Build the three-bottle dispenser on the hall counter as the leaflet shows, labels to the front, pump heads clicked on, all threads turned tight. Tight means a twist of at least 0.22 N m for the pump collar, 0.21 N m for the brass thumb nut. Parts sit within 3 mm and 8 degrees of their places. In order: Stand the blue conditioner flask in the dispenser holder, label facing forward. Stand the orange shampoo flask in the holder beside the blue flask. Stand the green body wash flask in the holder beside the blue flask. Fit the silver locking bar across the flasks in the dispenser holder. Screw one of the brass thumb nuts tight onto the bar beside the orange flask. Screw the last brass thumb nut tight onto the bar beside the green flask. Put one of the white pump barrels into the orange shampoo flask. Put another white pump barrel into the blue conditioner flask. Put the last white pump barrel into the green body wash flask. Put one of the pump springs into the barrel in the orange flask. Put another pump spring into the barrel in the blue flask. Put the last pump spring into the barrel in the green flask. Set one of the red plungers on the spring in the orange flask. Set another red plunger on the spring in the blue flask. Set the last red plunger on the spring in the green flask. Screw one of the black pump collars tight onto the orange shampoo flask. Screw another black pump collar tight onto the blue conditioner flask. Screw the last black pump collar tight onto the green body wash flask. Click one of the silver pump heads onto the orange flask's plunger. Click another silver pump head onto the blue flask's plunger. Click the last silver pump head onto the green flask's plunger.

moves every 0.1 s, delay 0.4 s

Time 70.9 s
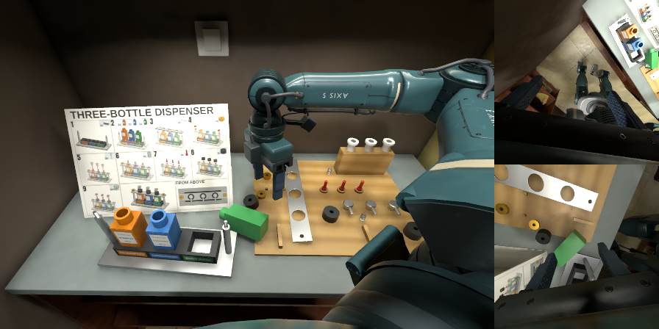C541 R510596339505599488539487409070e582538333 L405505255500600500582501557110e403479185 E465541

R493524500496538501500
R495525500497527501500
R498522500499514501500
R499513500
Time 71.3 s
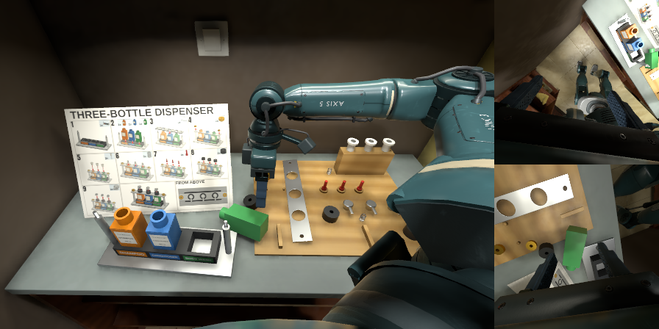C541 R507602339496598481481480404070e582541333 L405505255500600500582501557110e403479185 E465541

R500505500
Re499495501
R500500500500500500500
hold
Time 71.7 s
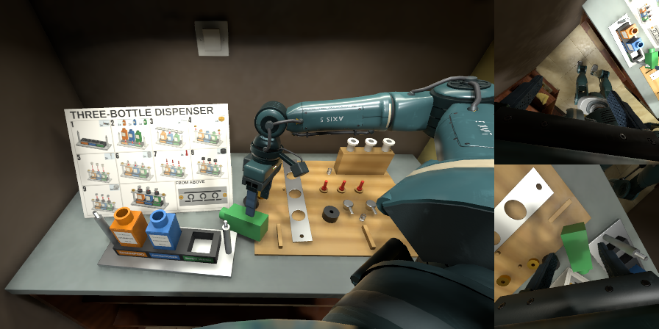C541 R505612339488597480451476416070e584544332 L405505255500600499582501557110e403479185 E465541

hold
R498512497
R496524495
R496530494
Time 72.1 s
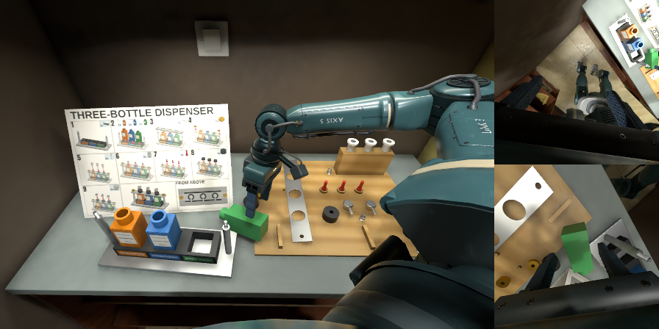C541 R505612339488597480451477416070e583543332 L405505255500600500582501557110e403479185 E465541

R497528495
R498525495
R498521495
R498513497
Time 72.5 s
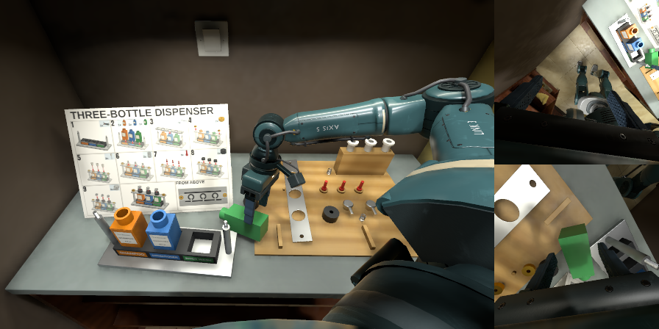C541 R504620337488597480452476416070e581546333 L405505255500600499582501557110e403479185 E465541

hold
hold
R500499501501501500475
hold
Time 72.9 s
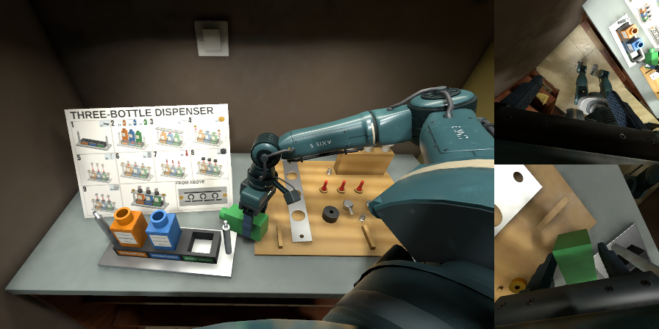C541 R503629336488597480451476416070e579549334 L405505255500600500582501557110e403479185 E465541

R500500500500500500500
hold
hold
hold
